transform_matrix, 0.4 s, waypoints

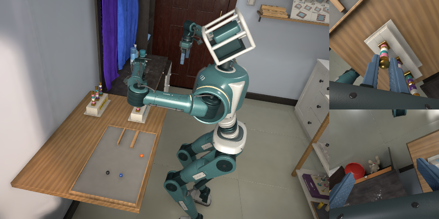R 302 -292 299, 0 0 -100, 0 100 0, 110. L 459 62 152, -1 0 -100, 76 -65 -1, 18. Base. Camera -13 1121 883, 23 -79 -57, -94 -34 10
right matrix: -1.000 0.001 -0.004 0.302 0.001 1.000 0.004 -0.292 0.004 0.004 -1.000 0.299; gripper: 0.110
left matrix: 0.645 0.764 -0.006 0.459 0.764 -0.645 0.004 0.062 -0.001 -0.007 -1.000 0.152; gripper: 0.018
base: 0.000 0.000 0.000

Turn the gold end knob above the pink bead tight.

right matrix: -1.000 0.000 -0.004 0.302 0.000 1.000 0.004 -0.291 0.004 0.004 -1.000 0.300
left matrix: 1.000 0.025 -0.011 0.459 0.025 -1.000 0.006 0.062 -0.011 -0.006 -1.000 0.152; gripper: 0.012
